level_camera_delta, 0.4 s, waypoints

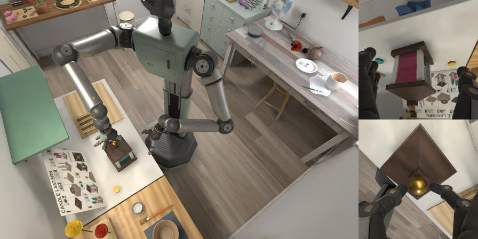R -355 1059 504, 0 100 2, -100 0 -4, 36, tips 0 -28 145, 23 101 131, 0 26 146, -23 99 132. L -163 1135 544, -48 86 -15, 24 -4 -97, 126, tips 0 76 145, 23 -74 147, 0 -74 147, -23 -74 147. Base. Camera 2105, 3 84 53, 100 -3 0

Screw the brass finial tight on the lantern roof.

R500500500500496500494t500505500i500502498m500496500r500503497 L501500500500500500500i500500500m500500500r500500500 B500500500
